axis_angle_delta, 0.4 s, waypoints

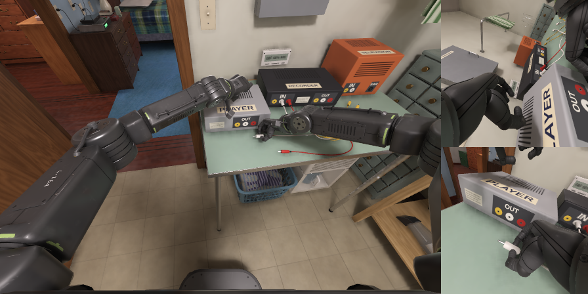R 601 -159 26, -11 40 -91, 98 20 -4, 2, tips 15 28 90, 16 47 91, 6 37 53, -8 35 48, -18 34 44. L 707 -82 153, 61 -13 -78, -41 79 -46, 13, tips 14 -21 90, 14 -57 91, 5 -36 63, -8 -34 56, -18 -33 50. Base. Head 0 50. Camera 129 -1 529, 64 0 -77, 0 -100 0

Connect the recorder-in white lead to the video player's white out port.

right position: -0.3 0.7 0.5; rotation: 0.31 0.49 -0.81 19.3; gripper: 0.0; thumb: 0.2 1.5 -0.9; index: 0.3 -1.5 -1.0; middle: 0.0 0.0 0.1; ring: 0.0 0.0 0.0; little: 0.0 0.1 -0.1
left position: 0.1 0.0 -1.1; rotation: -0.13 -0.34 -0.93 0.4; gripper: 1.4; thumb: 0.0 0.0 0.0; index: 0.0 -0.1 0.0; middle: 0.0 0.0 0.0; ring: 0.0 0.0 0.0; little: 0.0 0.0 0.0
base: 0.0 0.1 0.0
head: 0.1 0.0
